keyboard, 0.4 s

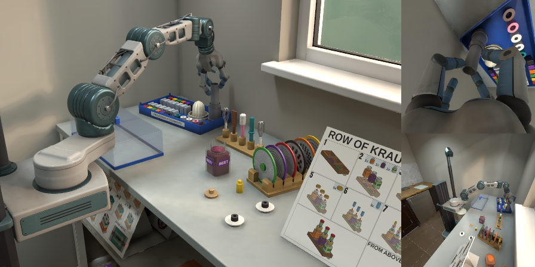R 52 532 1765, 21 92 34, -82 -3 57, 29, tips 0 -24 157, 51 0 158, 0 24 159, -51 0 157. Base. Camera 701, 0 39 92, 100 1 0

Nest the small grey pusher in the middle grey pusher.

> f35 x15
